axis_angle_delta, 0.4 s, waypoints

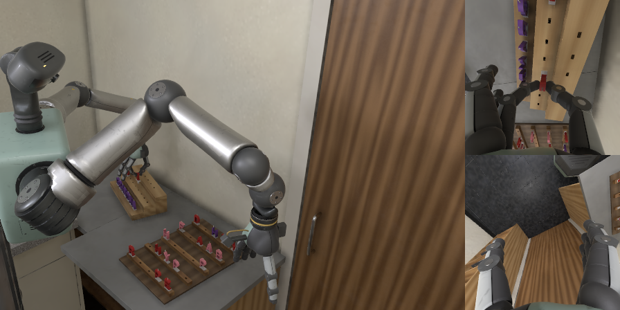R 501 -451 1297, 0 0 -100, 0 100 0, 126, tips 0 -75 145, 23 74 147, 0 74 147, -23 74 147. L 443 618 1004, -7 -1 -100, 98 17 -8, 5, tips 0 13 144, 23 -78 145, 0 -10 146, -23 -77 146. Base. Camera 101 -1130 2006, 38 81 -45, 92 -40 5

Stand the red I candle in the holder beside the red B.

right position: 0.0 0.0 0.0
left position: -1.2 7.9 -0.3; rotation: 0.02 -0.01 -1.00 2.1; gripper: 0.0; thumb: 0.0 -0.8 -0.3; index: 0.0 -0.1 0.0; middle: 0.0 1.4 -0.6; ring: 0.0 0.0 0.0
base: 0.0 0.0 0.0
